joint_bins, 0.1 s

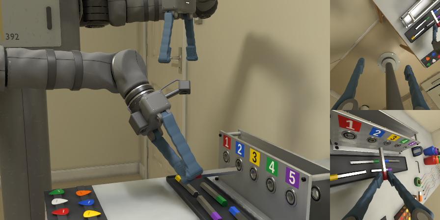R joints 69 11 -88 86 52 -84 -147, 667 54 72, 68 10 -72, 71 -32 63, 11. L joints 95 62 -77 124 -124 129 -148, 409 272 271, 0 0 -100, 24 -97 0, 124. Camera 1130 -425 313, -73 66 -18, 67 74 0

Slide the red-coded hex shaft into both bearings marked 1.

126 126 127 134 129 119 136 1 128 128 128 128 128 128 128 255
